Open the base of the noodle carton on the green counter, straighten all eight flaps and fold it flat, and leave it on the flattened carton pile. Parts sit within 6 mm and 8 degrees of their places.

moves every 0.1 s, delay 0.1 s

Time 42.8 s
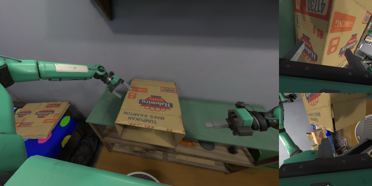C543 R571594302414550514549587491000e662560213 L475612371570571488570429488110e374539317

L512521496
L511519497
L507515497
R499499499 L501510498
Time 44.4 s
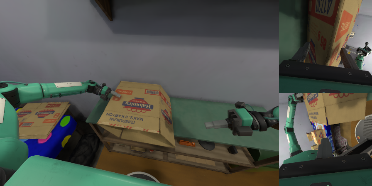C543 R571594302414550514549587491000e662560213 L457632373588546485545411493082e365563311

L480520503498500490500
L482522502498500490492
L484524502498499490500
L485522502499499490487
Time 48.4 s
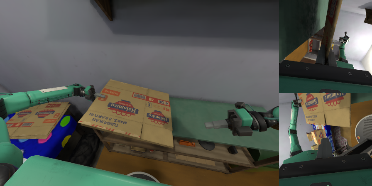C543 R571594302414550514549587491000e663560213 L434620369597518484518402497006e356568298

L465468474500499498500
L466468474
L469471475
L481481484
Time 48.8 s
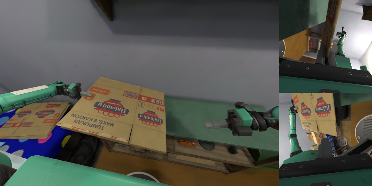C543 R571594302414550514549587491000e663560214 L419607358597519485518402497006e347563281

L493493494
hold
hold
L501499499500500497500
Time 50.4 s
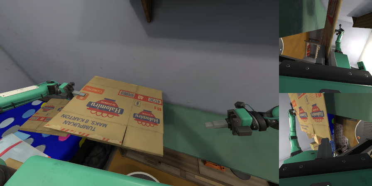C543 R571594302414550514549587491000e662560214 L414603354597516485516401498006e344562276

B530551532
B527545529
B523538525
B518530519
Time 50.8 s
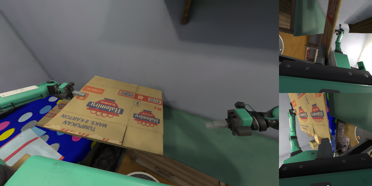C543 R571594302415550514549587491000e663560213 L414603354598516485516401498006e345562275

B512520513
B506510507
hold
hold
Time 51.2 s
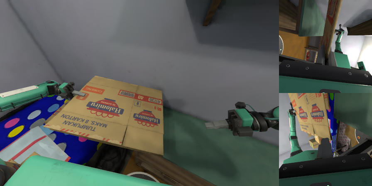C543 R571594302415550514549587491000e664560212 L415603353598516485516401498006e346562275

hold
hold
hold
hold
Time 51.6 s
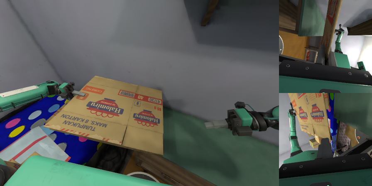C543 R571594303414550514549587491000e662560214 L414603354597516485516401498006e345562276

hold
hold
hold
L497498501500500499500
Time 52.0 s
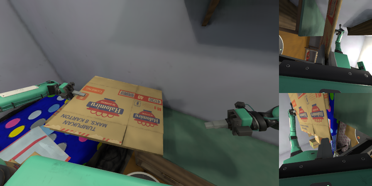C543 R571594302414550514549587491000e663560214 L414603354597516485516401498006e345562276

L482492509501501503500
L466485518502502508500
L458483524503502511500
L458484525503501512500
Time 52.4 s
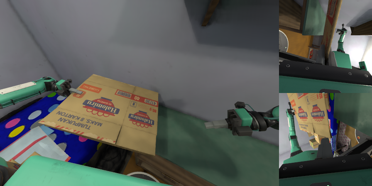C543 R571594302414550514549587491000e663560214 L406600358595524482524403496006e346562278

L460486524503501513500
L463490523504500514500
L470497520505500514500
L477503516504499515500e508491513
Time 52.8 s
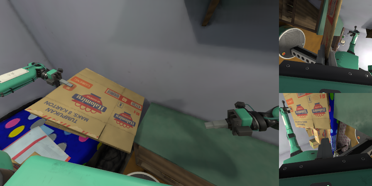C543 R571594302414550514549587491000e663560213 L388595369586547481546412491006e349559287

L482506513504499515500
L484508512504500515500
L487508511504500515500
L490507510504500516500
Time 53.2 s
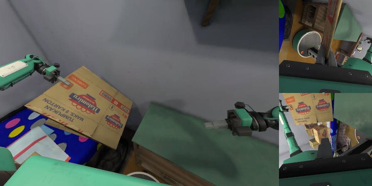C543 R571594302414550514549587491000e663560214 L379599375571569485567428486006e351556291

L491504507504500516500
L492501506503500515500
L493499505503501514500
L495499505504502515500
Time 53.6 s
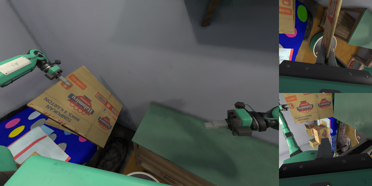C543 R571594302414550514549587491000e663560213 L374601380549586489585450482006e352554292

L495498504504503515500
L495498504504503515500
L495498505505503515500
L495498505505502516500
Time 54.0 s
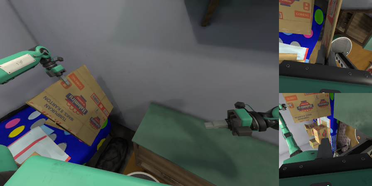C543 R571594302414550514549587491000e663560213 L371602382525597493594474476006e352552293

L493498506504501515500e503493503
L492498509505501515500e504492505
L491500512505500516500
L489504515505499516500
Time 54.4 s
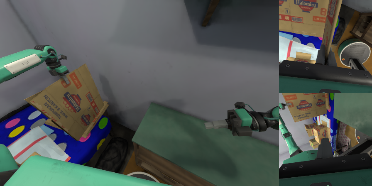C543 R571594302414550514549587491000e663560213 L367602386499600501596501473006e353549293

L487507519504498516500
L485508521504498516500
L484508521504498517500
L483508521505498517500
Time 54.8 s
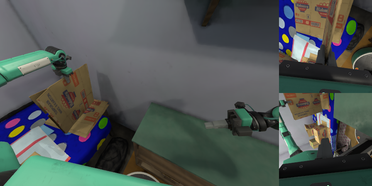C543 R571594302414550514549587491000e663560213 L361605394473596507593528476006e357548299

L483508521505499517500
L482507521504500517500
L481507520504500517500
L480506521504500517500
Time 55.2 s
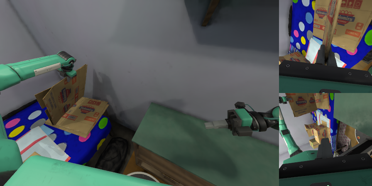C543 R571594302414550514549587491000e663560213 L353609404449585513583553480006e362548307

L478507521504500518500
L480506520504500517500e521505523
L487503512503499510500
L496499503501499504500
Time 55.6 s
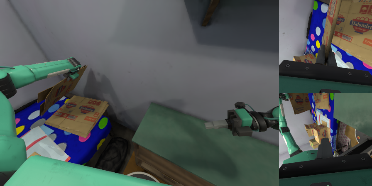C543 R571594302415550514549587491000e663560213 L344612414429568518566573483006e369550315

hold
L500498498501500502500
L499498499501500503500
hold
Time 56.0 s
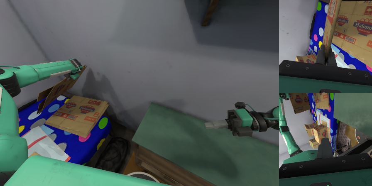C543 R571594302414550514549587491000e663560213 L343612415427566518564575485006e370551316

hold
L501498498
R500503498e500503502 L501501498501500502500e502504501
R500509498e500509502 L500507498e502510502
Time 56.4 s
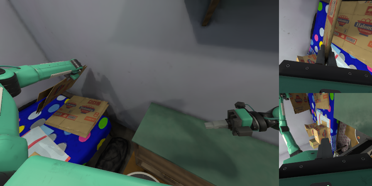C543 R571594302414550514549587491000e663560213 L343613415426565518563576485006e371551316

R500514499e500516503 L500514499e502516502
R501519500e500520503 L500519499e502521502
R501525499e500521503 L500523499e503524503
R500526498e500520503 L500524499e503524503
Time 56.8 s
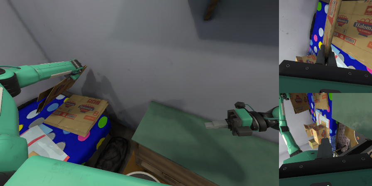C543 R571594302414550514549587491000e663560213 L343613415426565518563576485006e371551316

R500523498e500519503 L500520499e503522503
R500518499e500519503 L500516499e502520502
R500518499e500519503 L500516499e502520502
R500519499e500519502 L500518499e502520502
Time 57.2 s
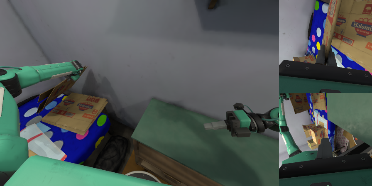C543 R571596302414550514549587491000e663561213 L343614415426565518563576485006e371551316

R500518499e500519502 L500517499e502520502
R501518499e500519502 L501516499e502520502
R501519498e500519502 L501516499e502520502
R500520498e500519502 L500518499e502520502
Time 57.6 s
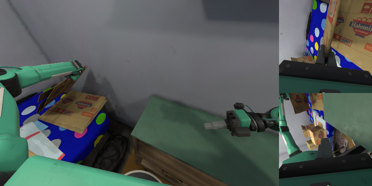C543 R571596302414550514549587491000e663560213 L343614415426565518563576485006e371551316

R500519499e500519502 L500518499e502520502
R500518499e500519503 L500517499e502520502
R500518499e500519502 L500517499e502520502
R500516499e500519502 L500514499e501519501
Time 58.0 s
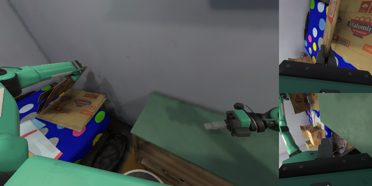C543 R571596302414550514549587491000e663561213 L343614415426565518563576485006e371551316

R500511499e500517502 L500509499e501515501
hold
hold
hold
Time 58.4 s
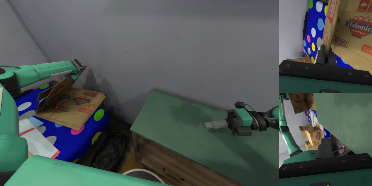C543 R571594302414550514549587491000e663560213 L343612415426564518563576485006e371550316

hold
R501500499
L500500499
L499506500500501502500
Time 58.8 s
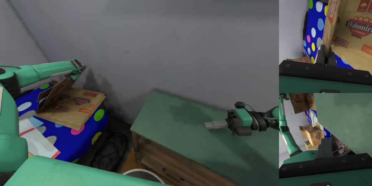C543 R571594302414550514549587491000e663560213 L343613415426565518563576485006e371551316

L498512502500501501510
L500510501
L504506499500500500512
L508509496
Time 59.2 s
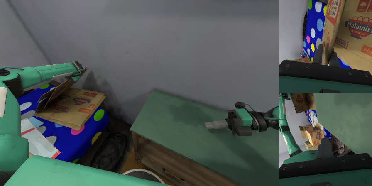C543 R571594302414550514549587491000e663561213 L343617415426564518562577484016e372553317

L512516495500500500522
L515522495
L516526495500500500523
L515528495
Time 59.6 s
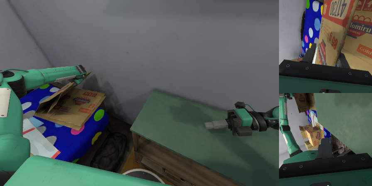C543 R571594302414550514549587491000e663561213 L348624414426564518562577484050e372555318

L514530495
L514532495
L515535495
L515538495
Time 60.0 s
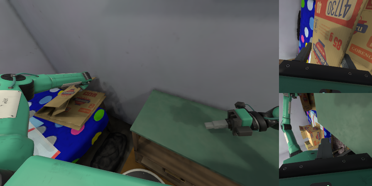C543 R571594302414550514549587491000e663561213 L354637413425564518562577484072e375561321

L515541495
L513542495
L513542495e519523511
L511543496e521524510
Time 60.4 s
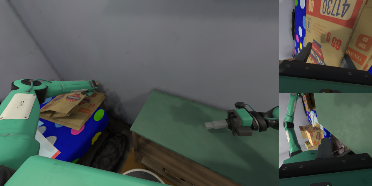C543 R571594302414550514549587491000e662561213 L360655411425564518562577484072e381570325

L509544497
L507544497
L506542497
L504532497
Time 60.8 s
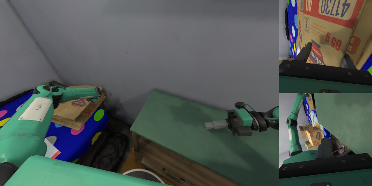C543 R571594302414550514549587491000e662561213 L364675410425564518562577484072e390582328

L502519498
L501508499
hold
hold
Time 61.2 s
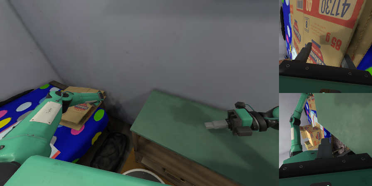C543 R571594302414550514549587491000e662561213 L365685409425564519562577484072e395589329

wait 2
L498499501
L497499502
L498499501
L501499500
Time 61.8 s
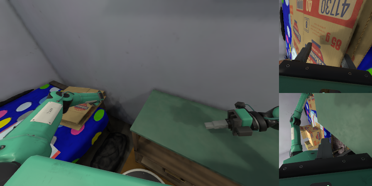C543 R571594302414550514549587491000e662561213 L365685410425564519562577484072e396590329

L508499497
L516498495
L520498494
L520499494
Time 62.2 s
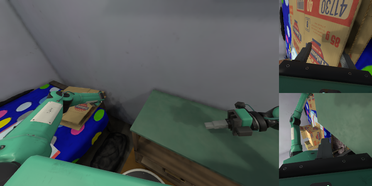C543 R571594302414550514549587491000e662561213 L368685409426564519562577484072e396589329

L520499494
L521497494
L525488493
L527477492
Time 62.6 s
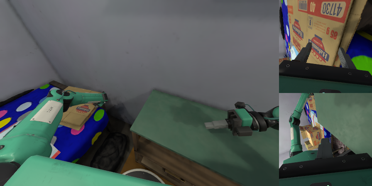C543 R571594302414550514549587491000e662561213 L377685407425564519562577484072e397588330

L517465494
L505456498e486471500
L498452500e485470499
L497452500e485470496
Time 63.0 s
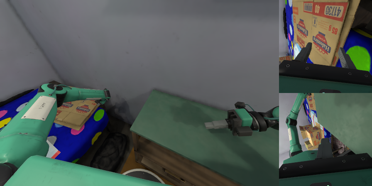C543 R571594302414550514549587491000e662561213 L385671405426564519562577484072e392577330

L497452500
L498452500
L498452500
L497452500
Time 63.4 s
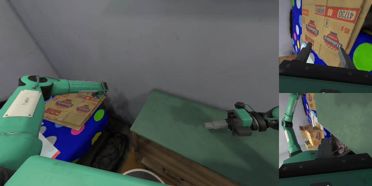C543 R571595302414550514549587491000e662561213 L384651406426564519562577484072e385565328

L498452500
L498452500
L498452500
L498456499e496479495
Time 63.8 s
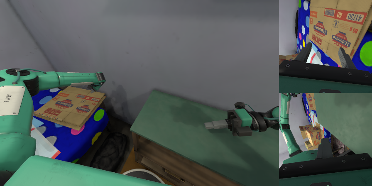C543 R571595302414550514549587491000e662561213 L384630406426564519562577484072e379555324

L499472499
hold
hold
L499500500
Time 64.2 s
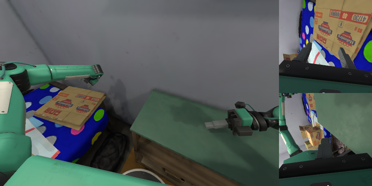C543 R571594302414550514549587491000e662561214 L383617406426564519562577484072e377549322

hold
hold
hold
hold
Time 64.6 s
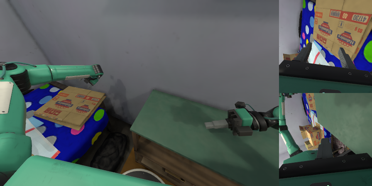C543 R571594302414550514549587491000e662560213 L383617406426564518562577484072e377549322

hold
hold
hold
hold
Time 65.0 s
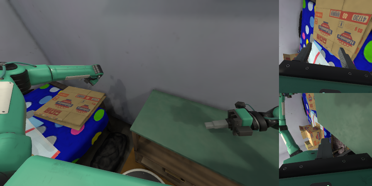C543 R571594302414550514549587491000e662561213 L383617406426564518562577484072e378549322

done
